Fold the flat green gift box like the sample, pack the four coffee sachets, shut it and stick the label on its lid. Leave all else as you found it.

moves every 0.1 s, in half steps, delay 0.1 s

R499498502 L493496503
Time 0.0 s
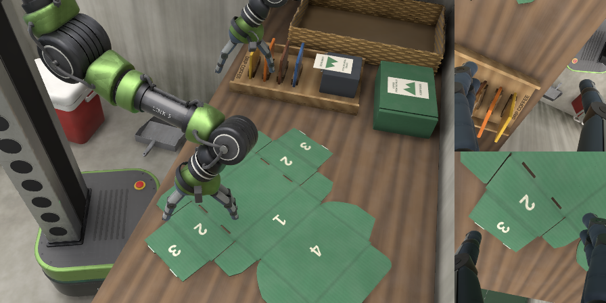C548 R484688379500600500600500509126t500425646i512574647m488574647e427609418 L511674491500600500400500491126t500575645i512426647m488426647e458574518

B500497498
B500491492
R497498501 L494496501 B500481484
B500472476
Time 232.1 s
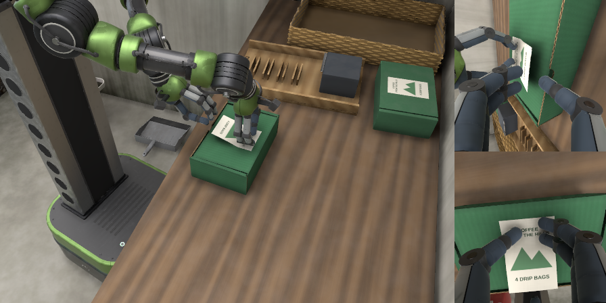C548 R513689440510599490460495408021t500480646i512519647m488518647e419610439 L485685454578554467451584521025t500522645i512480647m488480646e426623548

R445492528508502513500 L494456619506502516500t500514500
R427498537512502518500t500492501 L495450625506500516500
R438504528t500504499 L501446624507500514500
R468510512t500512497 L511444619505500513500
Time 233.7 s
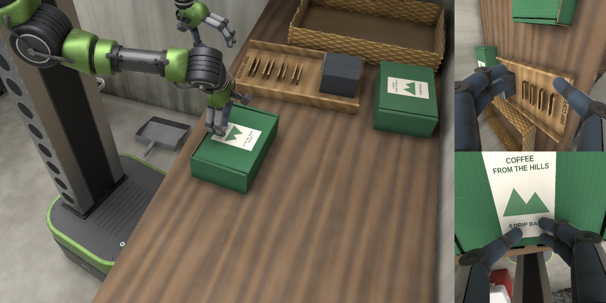C548 R495690448502600495460496408020t500481645i512519647m488518647e402618442 L494664501565571471435571528059t500539645i512462647m488462646e397615559

R500512500
hold
hold
Rt500497502
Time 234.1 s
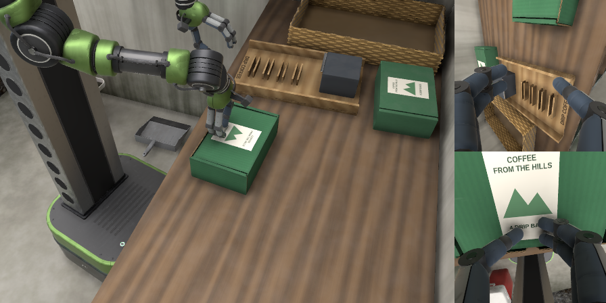C548 R495690448502600495460497408019t500482644i512519647m488518647e403617442 L494664501565571471435571528059t500539645i512462647m488462646e398615559

hold
Rt500496502 L498500499
L497498498
Rt500495502
hold
Rt500494502
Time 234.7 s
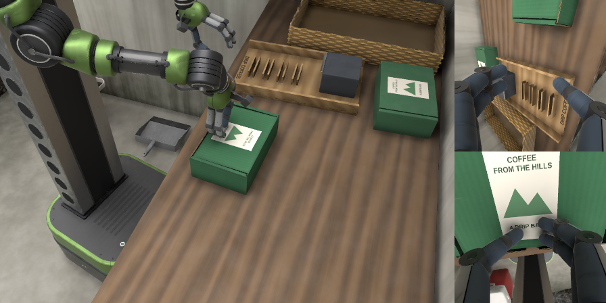C548 R495690448502600496460497408019t500482645i512519647m488518647e403617442 L494664500565571472435571528059t500539645i512462647m488462646e398615560

hold
Rt500493503
R497508498
R497492498
R494474498497500498500t500490502i500503500m500503500
R480446487487500487500t500481501i500511500m500511500
R461420469480500477500t500481499i500519500m500519500
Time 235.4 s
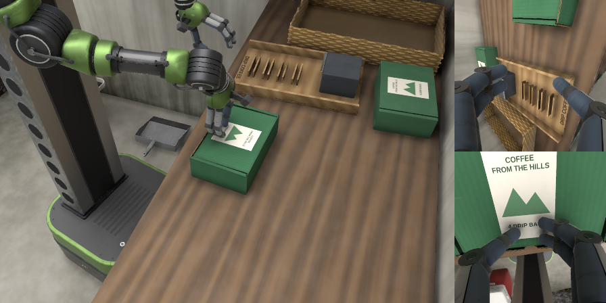C548 R495689448502600495460497408025t500477647i512519647m488519647e402618442 L494664500565571472435571528059t500539645i512462647m488462646e398615560

R437412447476500472500t500488498
R422416433476500472500
R414428420476500474500t500500499
R411438413479500478500
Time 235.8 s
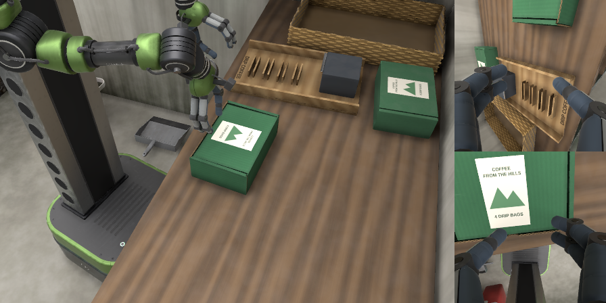C548 R487676441517597483459491409059t500460646i512536647m488536647e385622443 L494664501565571471435571528059t500539645i512462647m488462646e397615560

R410448408482500483500
R410458408486500485500
R413468410490500491500 L499500502
R419478416493500493500
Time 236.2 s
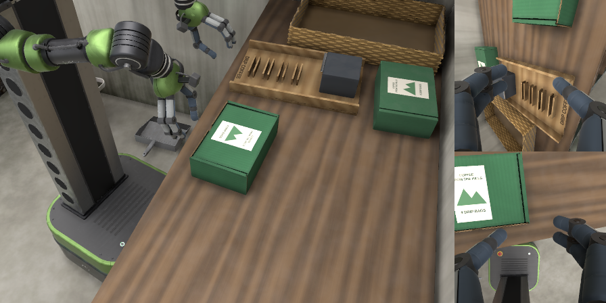C548 R473666425528592474458487410060t500460646i512537647m488537647e367623446 L494664500565571471435571528059t500539645i512462647m488462646e398615560

R441486441
R468494469497500498500
hold
hold
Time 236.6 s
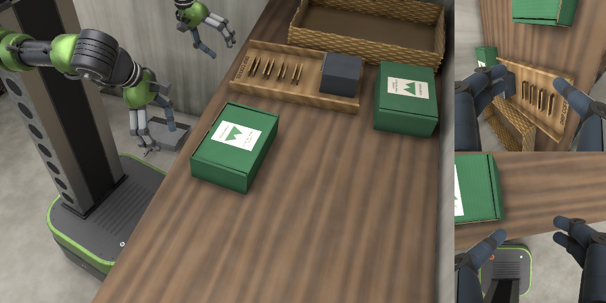C548 R462663414531590471458486410060t500460646i512538647m488537647e359622450 L494664501565571472435571528059t500539645i512462647m488462646e397615560

hold
hold
hold
hold
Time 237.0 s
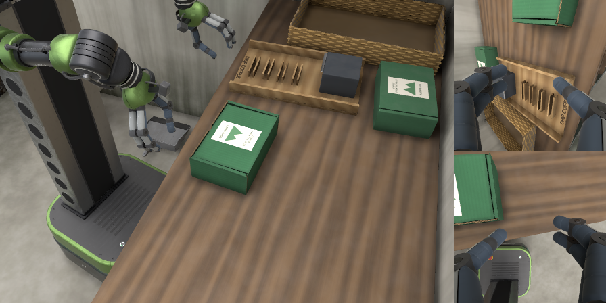C548 R462663414531590470458485411060t500460646i512538647m488537647e359622450 L494664501565571472435571528059t500539645i512462647m488462646e397615560

hold
hold
hold
hold
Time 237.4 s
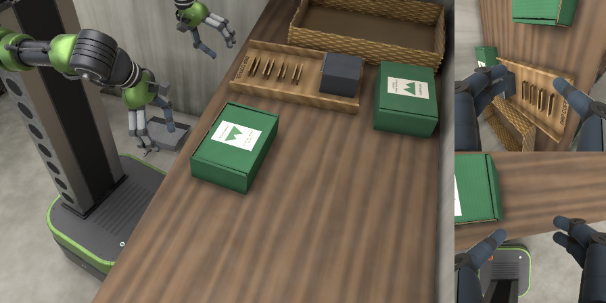C548 R462663414531590470458485411060t500460646i512538647m488537647e359622450 L494664501565571472435571528059t500539645i512462647m488462646e397615560

hold
hold
hold
hold
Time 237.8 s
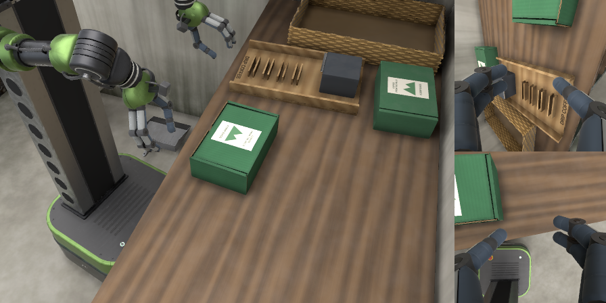C548 R462663414531590470458485411060t500460646i512538647m488537647e359622450 L494664501565571472435571528059t500539645i512462647m488462646e397615560

done
